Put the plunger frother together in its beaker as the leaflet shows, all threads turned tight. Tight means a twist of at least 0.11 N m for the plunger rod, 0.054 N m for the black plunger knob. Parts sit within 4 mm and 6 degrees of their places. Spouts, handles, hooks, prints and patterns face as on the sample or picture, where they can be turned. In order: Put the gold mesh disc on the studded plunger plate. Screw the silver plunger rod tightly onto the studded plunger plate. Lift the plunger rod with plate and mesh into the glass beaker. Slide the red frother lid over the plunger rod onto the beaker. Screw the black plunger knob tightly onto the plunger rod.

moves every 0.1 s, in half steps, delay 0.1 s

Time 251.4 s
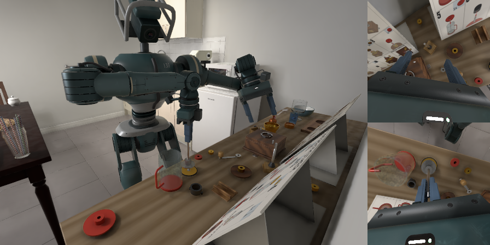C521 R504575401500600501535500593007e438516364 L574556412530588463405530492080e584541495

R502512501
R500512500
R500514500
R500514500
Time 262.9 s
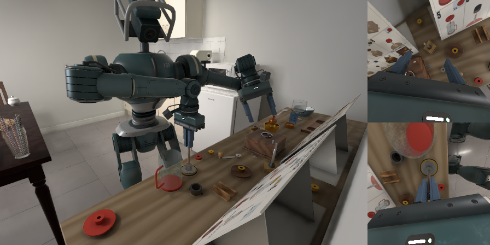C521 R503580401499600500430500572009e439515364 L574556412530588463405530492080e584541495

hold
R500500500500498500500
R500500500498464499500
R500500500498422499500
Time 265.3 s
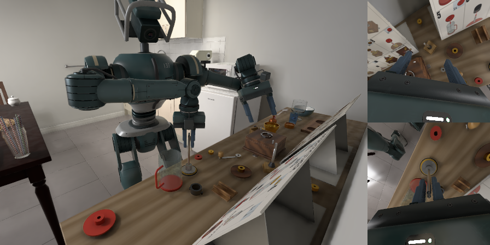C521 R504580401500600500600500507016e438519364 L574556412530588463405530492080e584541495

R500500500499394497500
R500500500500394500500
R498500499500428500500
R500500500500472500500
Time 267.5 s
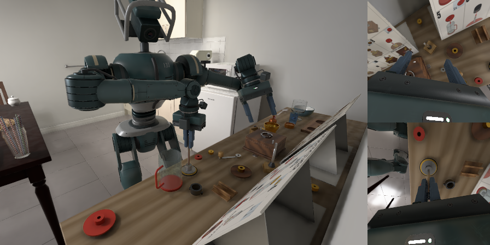C521 R504581401500600500583500444007e438520364 L574556412530588463405530492080e584541495

R499504502502608501500
R500504500502610501500
R498504499502608501500
R497504501500606500500
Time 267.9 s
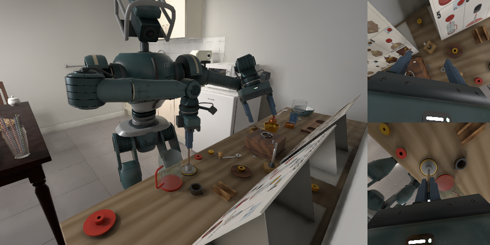C521 R504581401500600500526500404007e438519364 L574556412530588463405530492080e584541495

R499504502500608500500e502494501
R500504500502608501500
R500504500502610501500
R499504502502608501500
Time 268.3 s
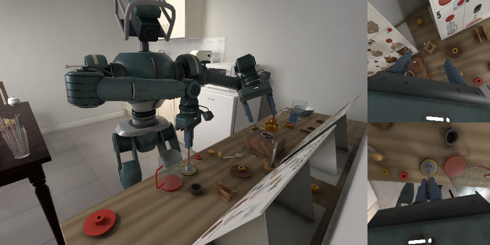C521 R504581401500600500440500420007e438518364 L574556412530588462405530492080e584540495

R499504502502608501500
R497504501502608501500e497490501
R497504501502608501500 Le501504498
R499504502502608501500
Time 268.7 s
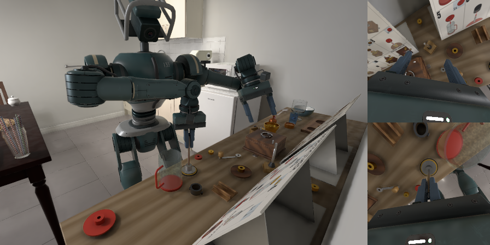C521 R504581401500600500403500477007e438517364 L574556412530588463405530492080e584541495

R499504502500606500500
R499502502502604501500
R500502500502572501500
hold
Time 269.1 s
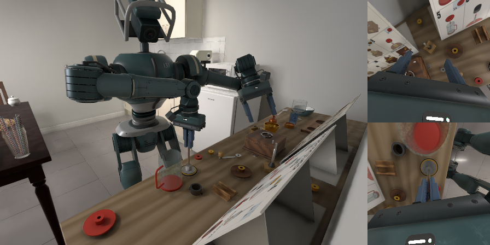C521 R504581401500600500422500562007e439515364 L574556412530588462405530492080e584541495

R500502500500506500500
hold
hold
R500502500500498500510
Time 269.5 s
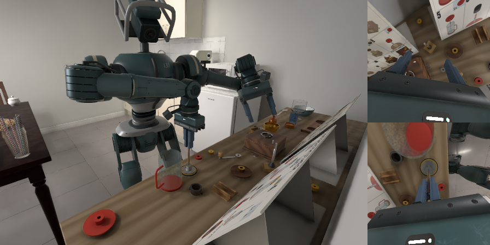C521 R504581401500600500431500572007e439515364 L574556412530588463405530492080e584541495

R500502500500498500509
hold
hold
R500498500500498500500
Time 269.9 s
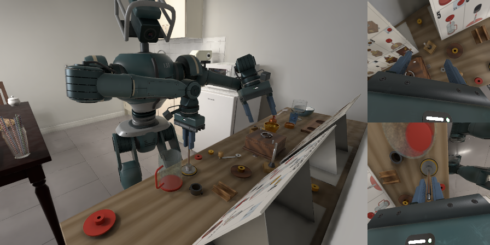C521 R504581401500600500430500572016e439515364 L574556412530588463405530492080e584541495

R500498500500466500500
R500500500501424498500
R500500500501402498500
R500500500498400499500
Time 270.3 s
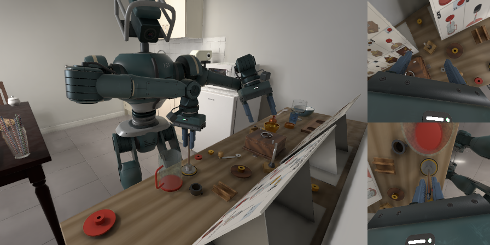C521 R504581401500600501409500541016e438516364 L574556412530588463405530492080e584541495

R500500500498398499500
R500500500500398500500
R500500500500398500500
R500500500498396499500
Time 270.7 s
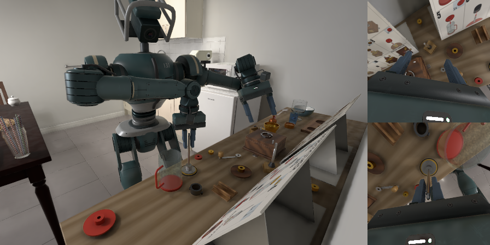C521 R504581401500600501406500467016e438517364 L574556412530588463405530492080e584541495

R500500500498396499500
R500500500500398500500
R500500500500398500500
R500500500500400500500
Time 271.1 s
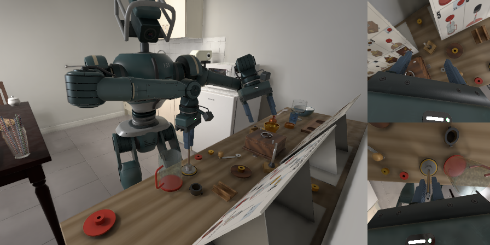C521 R504581401500600500456500410016e438518364 L574556412530588463405530492080e584541495

R500500500498398499500
R500500500499398497500
R500500500501398498500
R500500500500398500500
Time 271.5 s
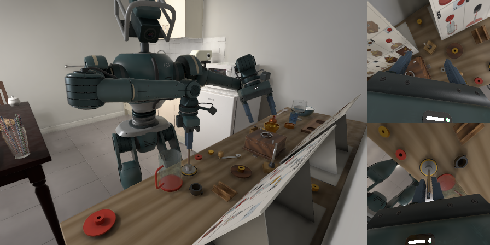C521 R504581401500600500531500405016e438519364 L574556412530588463405530492080e584541495

R500500500500398500500
R500500500500398500500
R500500500498398499500
R500500500498398499500
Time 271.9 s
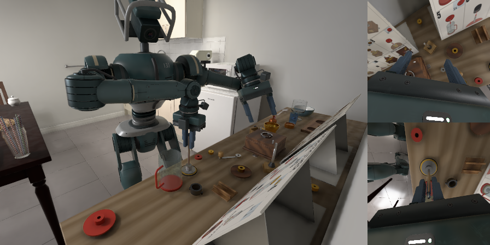C521 R504581401500600500588500453016e438520364 L574556412530588463405530492080e584541495

R500500500500396500500
R500500500500398500500
R500502500500398500500
R500500500500400500500
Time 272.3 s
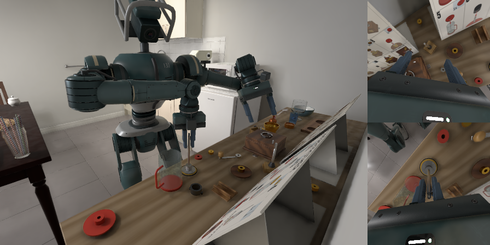C521 R504581401500600500596500529016e438520364 L574556412530588463405530492080e584541495

R500500500500432500500
R500500500500472500500
hold
R500500500500500500484
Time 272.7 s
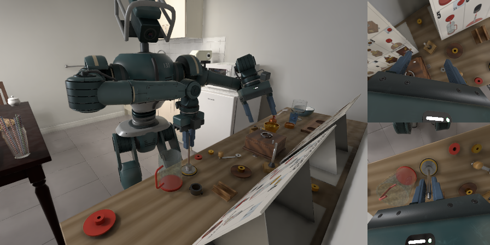C521 R504581401499600500577500564016e438521364 L574556412530588463405530492080e584541495

hold
hold
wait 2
R500502500
R500504500500504500500e500496500
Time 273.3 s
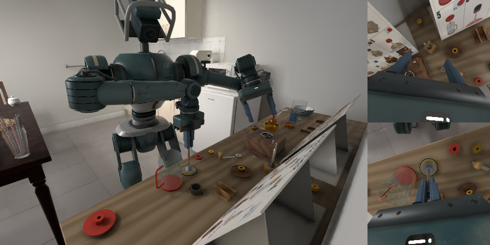C521 R504581401499600500577500564007e438521364 L574556412530588463405530492080e584541495

R500506500500536500500e500496500
R500506500500576500500
R498506499500598500500
R498506499500604500500
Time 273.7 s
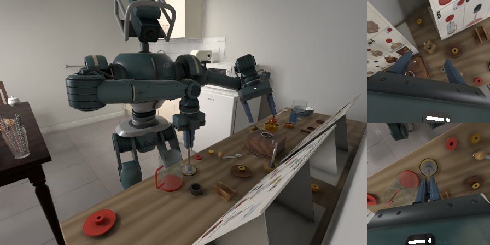C521 R504581401499600500591500541007e439520364 L574556412530588462405530492080e584541495

R498506499500604500500
R500506500500604500500
R500506500502602501500
R498506499502604501500e498498499
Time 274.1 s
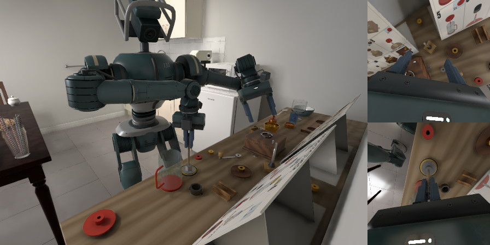C521 R504581401500600500594500466007e438520364 L574556412530588463405530492080e584541495

R498506499500604500500
R500506500500604500500
R500506500502604501500
R498506499502604501500
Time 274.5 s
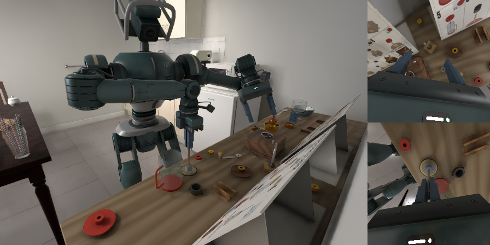C521 R504581401500600500544500410007e438519364 L574556412530588463405530492080e584540495

R498506499502604501500e499496502
R500506500502606501500 Le500506496
R500506500502604501500
R499506502502604501500
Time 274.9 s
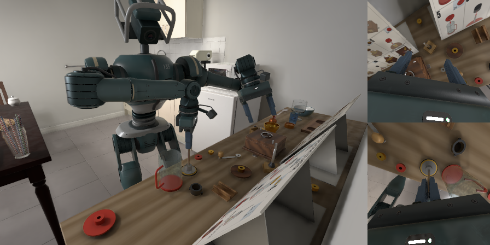C521 R504581401500600500478500402007e438518364 L574556412530588463405530492080e584542494

R497506501502602501500
R499506502502604501500
R499506502502604501500
R499506502502604501500
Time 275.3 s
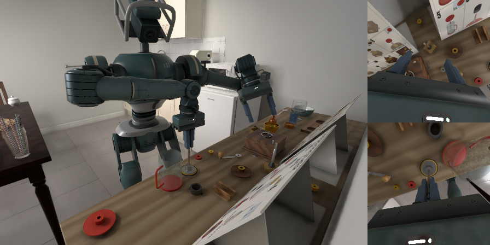C521 R504581401500600499411500454007e438517364 L574556412530588462405530492080e584541495

R499506502502602501500
R499506502503604499500
R500504500503604499500
R500504500503600499500
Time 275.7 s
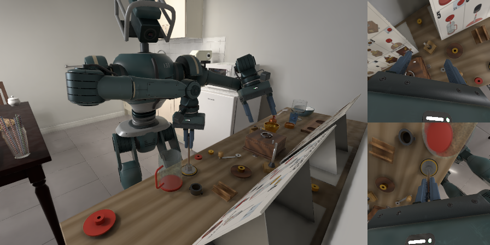C521 R504581401500600499404500530007e439517364 L574556412530588463405530492080e584541495

R500502500503570499500
hold
R500502500500506500500
hold
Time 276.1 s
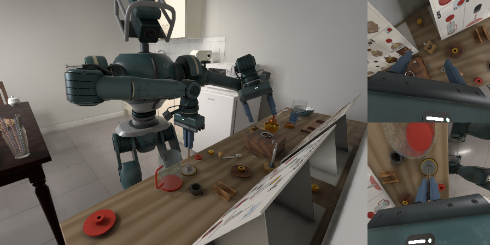C521 R504581401500600500430500571007e438517364 L574556412530588463405530492080e584541495

hold
R500492500500496500500
R498478499500494500500
R497454498500490500500
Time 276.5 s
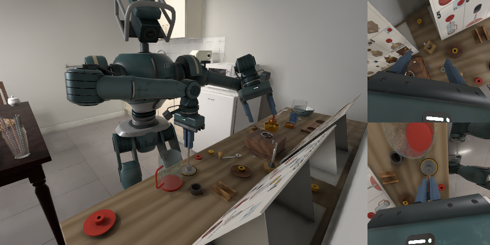C521 R504581401500600500430500572007e438517364 L574556412530588463405530492080e584541495

R497434496500486500500
R497414494500482500500
R494400494500478500500
R494396494500476500500
